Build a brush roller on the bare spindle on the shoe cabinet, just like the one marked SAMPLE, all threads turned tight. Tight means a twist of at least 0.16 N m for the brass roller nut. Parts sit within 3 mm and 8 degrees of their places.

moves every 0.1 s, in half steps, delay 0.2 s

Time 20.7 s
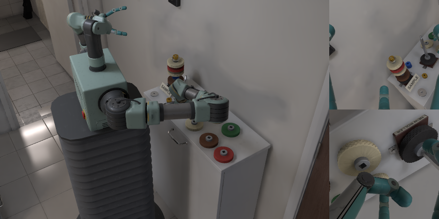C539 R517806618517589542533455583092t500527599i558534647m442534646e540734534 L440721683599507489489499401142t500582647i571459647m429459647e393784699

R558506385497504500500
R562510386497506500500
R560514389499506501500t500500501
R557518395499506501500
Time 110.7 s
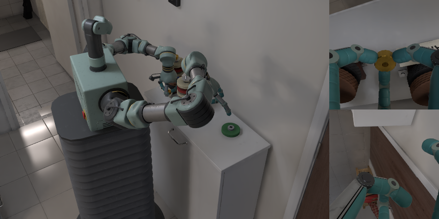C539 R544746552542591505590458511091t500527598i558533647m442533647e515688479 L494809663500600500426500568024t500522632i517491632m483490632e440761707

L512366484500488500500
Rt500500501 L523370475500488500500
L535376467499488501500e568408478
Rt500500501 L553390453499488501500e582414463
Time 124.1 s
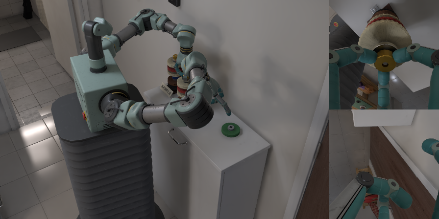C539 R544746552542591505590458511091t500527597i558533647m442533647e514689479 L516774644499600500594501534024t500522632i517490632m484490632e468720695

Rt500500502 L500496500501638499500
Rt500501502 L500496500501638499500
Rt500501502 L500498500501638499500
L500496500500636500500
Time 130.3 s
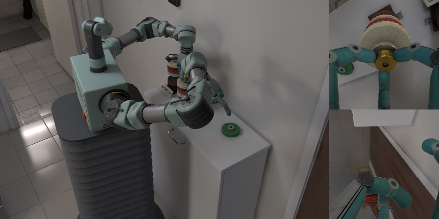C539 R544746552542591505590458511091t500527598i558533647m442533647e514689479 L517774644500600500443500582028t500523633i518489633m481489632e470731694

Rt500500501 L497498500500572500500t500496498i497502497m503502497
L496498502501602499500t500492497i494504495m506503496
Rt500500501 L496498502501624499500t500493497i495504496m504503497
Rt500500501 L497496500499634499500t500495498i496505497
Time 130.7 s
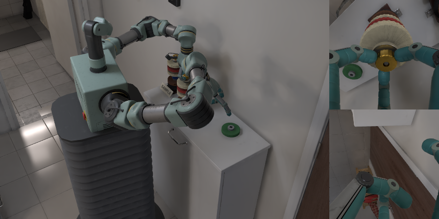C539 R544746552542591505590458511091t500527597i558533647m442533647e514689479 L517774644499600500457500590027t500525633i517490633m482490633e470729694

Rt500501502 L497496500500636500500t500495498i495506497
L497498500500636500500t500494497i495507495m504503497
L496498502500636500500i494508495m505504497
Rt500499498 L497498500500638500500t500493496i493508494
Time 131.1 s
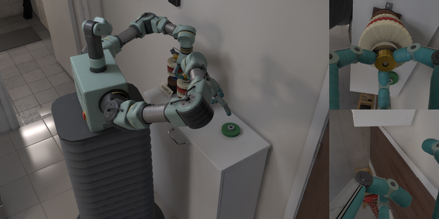C539 R544746552542591505590458511092t500527599i558533647m442533647e514689479 L517774644500600500534500594025t500523632i516489632m484490631e469724695

Rt500499497 L499496501499638499500t500493497
L499496501499638499500m505504497e494478500
L499496501499636499500
L499496501500636500500
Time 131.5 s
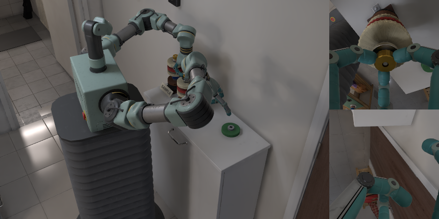C539 R544746552542591505590458511092t500527598i558533647m442533647e514689479 L516774644500600500590500543024t500522632i516489632m484490631e468719695

L500498500501638499500
Rt500500501 L500498500501638499500i494509495
L500498500500638500500
Rt500500502 L500498500500636500500
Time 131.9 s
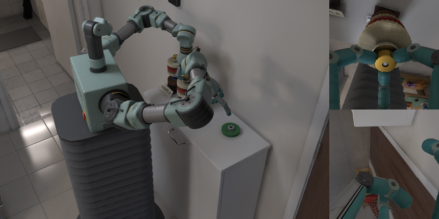C539 R544746552542591505590458511091t500527597i558533647m442533647e514689479 L516774645500600500594500467024t500522632i516489632m484490631e467715695

L501498499500636500500
Rt500501502 L500496497500638500500
L500496497500638500500
L500498497500638500500
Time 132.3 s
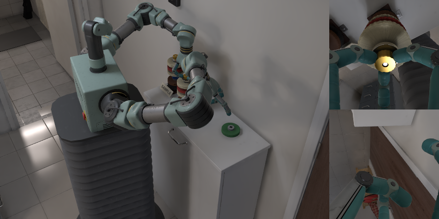C539 R544746552542591505590458511091t500527599i558533647m442533647e514689479 L517774645500600500543500410024t500522632i516490632m483490631e466711694

Rt500499498 L500498497500636500500
Rt500499497 L500498497500636500500
L498498496500636500500
L498498496499638499500
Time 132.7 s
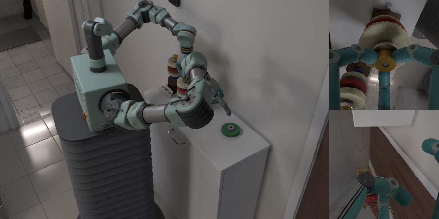C539 R544746552542591505590458511092t500528600i558533647m442533647e514689479 L517774645500600500475500403024t500522632i517491632m483490632e466707693

L497498497499638499500
L497498497500630500500
Rt500500501 L497498497501594499500
hold
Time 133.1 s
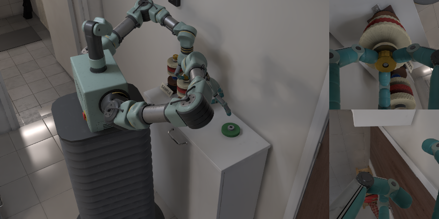C539 R544746552542591505590458511091t500527597i558533647m442533647e514689479 L517774645500600499410500457024t500522632i516492632m482491632e466705692

Rt500500501 L497498500500518500500
Rt500500501
Rt500501502
hold
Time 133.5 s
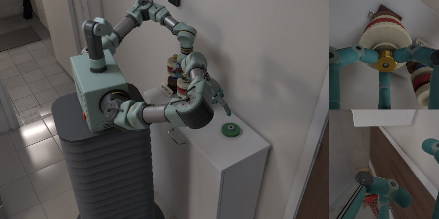C539 R544746552542591505590458511091t500527598i558533647m442533647e514689479 L517774644500600500400500497024t500522632i516492632m482491632e466703692

L497498500500498500500t500497498i497503498m504502498
Rt500499498 L497498500500494500500t500500499i499500500m501500500
Rt500499497 L497498500500486500500t500502500i501499500m499499500
L497498500500478500500t500503500i502499500m497499500
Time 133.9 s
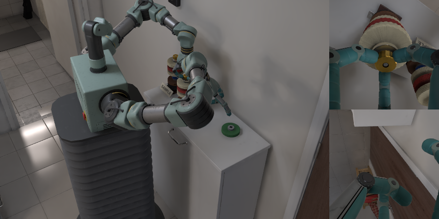C539 R544746552542591505590458511092t500528600i558533647m442533647e514689479 L517774644500600500400500497024t500522632i517492632m482491632e466703692

L497498500500452500500t500503500i503499500m497498500
L497498500500416500500
L496496502500386500500i503498500
Rt500500501 L496496502500370500500t500499500i502498500m499499500
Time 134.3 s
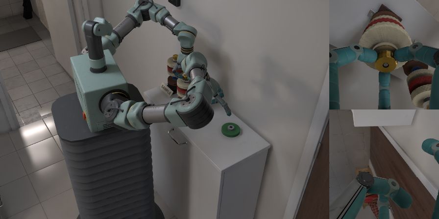C539 R544746552542591505590458511091t500527597i558533647m442533647e514689479 L517774644500600500401500485030t500525633i519491632m480489632e466704692

L496498502500364500500t500499500i502498500
L496498502500362500500i501498500e505526507
Rt500500502 L496498502500362500500
Rt500501502 L496498502501362499500
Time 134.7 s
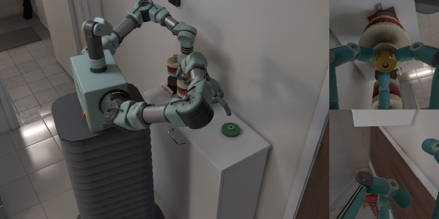C539 R544746552542591505590458511091t500527598i558533647m442533647e514689479 L517774645500600500433500426033t500525632i521489632m479488632e466706693

Rt500501502 L494498500500362500500
L494498500500362500500
Rt500499498 L496498499500362500500
Rt500499497 L496498499500362500500
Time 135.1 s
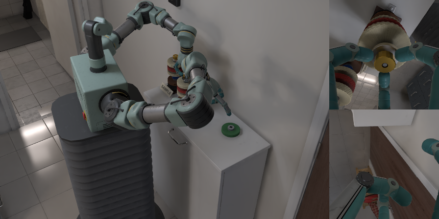C539 R544746552542591505590458511092t500528600i558533647m442533647e514689479 L517774645500600500506500400034t500525632i522487632m478488632e466710694

L496498499500360500500
L496498499500360500500
L496498499500362500500
L497498497500362500500
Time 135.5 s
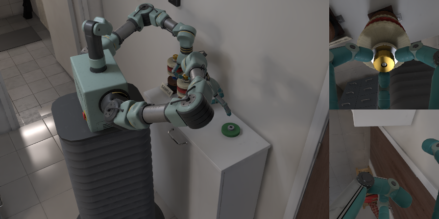C539 R544746552542591505590458511091t500527598i558533647m442533647e514689479 L517774645500600500568500427034t500525632i522487632m478488632e467713695

Rt500500501 L497498497500362500500
L497498497500362500500
Rt500500501 L499498499500362500500
Rt500500501 L499496499500362500500
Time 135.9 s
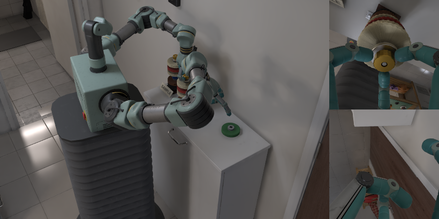C539 R544746552542591505590458511091t500527598i558533647m442533647e514689479 L516774644500600500600500498034t500525632i522487632m478488632e467717695

Rt500501502 L499498499499362501500e513538495
L499498499500362500500
L499498499500362500500
Rt500499498 L499498501500362500500
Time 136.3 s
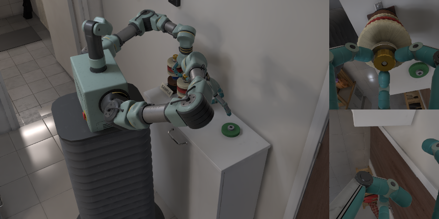C539 R544746552542591505590458511092t500527599i558533647m442533647e514689479 L517774644500600500564500577034t500525632i522487632m478488632e468721695

Rt500499497 L499498501499362501500
L499498501500362500500
L497498500500384500500
L497498500500428500500
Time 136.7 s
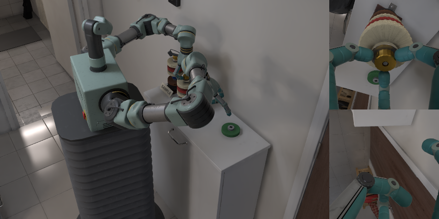C539 R544746552542591505590458511092t500527599i558533647m442533647e515688479 L517774644500600500490500600034t500525632i522487632m478488632e469727695

L497498500500468500500
Rt500500501
L497498500500498500500
Rt500500501
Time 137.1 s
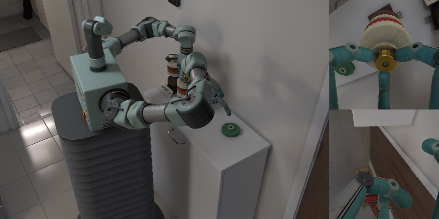C539 R544746552542591505590458511091t500527597i558533647m442533647e515688479 L517774644500600500443500582034t500525632i522487632m478488632e470731694

Rt500500501 Lt500496500i497502500m503502500
Rt500501502 L497498500500502500500t500495500i496502500m504502500
L497498500500504500500t500495500
L497498500500510500500t500501500i496502501m504502501
Rt500499498 L499498499500516500500i496502500m504502500
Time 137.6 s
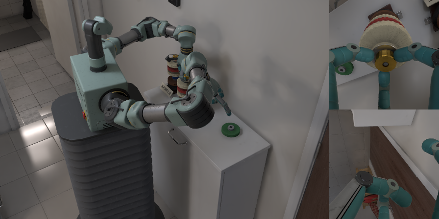C539 R544746552542591505590458511092t500527599i558533647m442533647e515688479 L517774644500600500442500582030t500523633i520489632m480489632e470731694

Rt500499497 L499498499500528500500t500500499i499501499m501501499
L497498497500542500500t500496498i496503497m504502497
L496498499500572500500t500494497i495503496m506503496
L494496500500602500500
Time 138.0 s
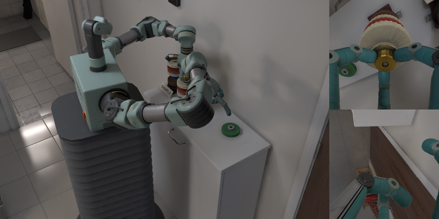C539 R544746552542591505590458511092t500527599i558533647m442533647e515688479 L517774644500600500449500586027t500524633i517490633m483490633e470730694

L496496499500624500500t500494498i495503497
Rt500500501 L497496500499634499500
L497496500499636499500i494504497m507503497
Rt500500502 L497496500499636499500t500493497i493505496m507504496
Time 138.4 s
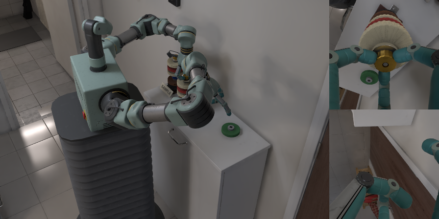C539 R544746552542591505590458511091t500527597i558533647m442533647e515688479 L517774644499600500488500599025t500522632i516490632m483491632e469726695

L497496500501636499500t500493496i492506495m508505495
Rt500501502 L497498500501636499500
L497498500501638499500e497478497
L497498500500638500500
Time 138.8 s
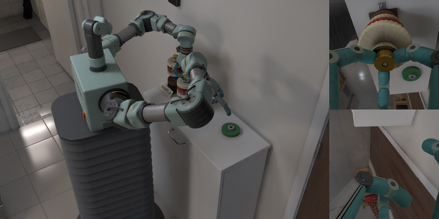C539 R544746552542591505590458511092t500527599i558533647m442533647e515688479 L517774644500600500561501580024t500522633i517490632m484490632e468721695

Rt500499498 L497496500500638500500
Rt500499497 L499496501500636500500
L499496501500636500500
L499496501500636500500
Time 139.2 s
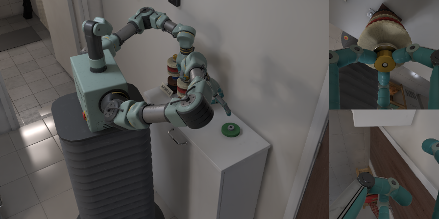C539 R544746552542591505590458511092t500528600i558533647m442533647e514689479 L516774644500600500599500513024t500521632i516490632m484490632e467717695

L500496500500636500500
L500496500500636500500
Rt500500501 L499496499499638499500
L499496499499638499500
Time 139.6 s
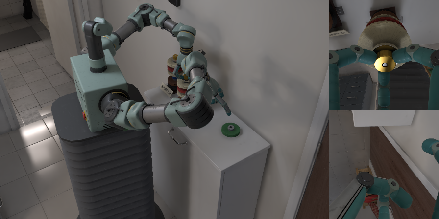C539 R544746552542591505590458511091t500527597i558533647m442533647e514689479 L516774645500600500580500440024t500521632i516490632m484490632e467712694

Rt500500501 L500496497500638500500
Rt500500501 L500496497500636500500
Rt500501502 L500496497500636500500
L500496497500636500500
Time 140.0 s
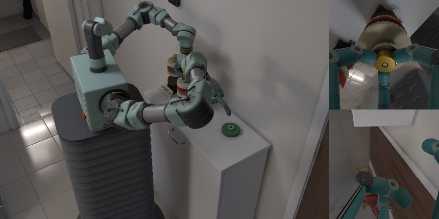C539 R544746552542591505590458511092t500527598i558533647m442533647e514689479 L517774645500600500504500400024t500521632i516490632m483490632e466709694

L500496497500638500500
Rt500499498 L500496497500638500500
Rt500499497 L498496496500638500500
L498496496500630500500i493505496m509504495
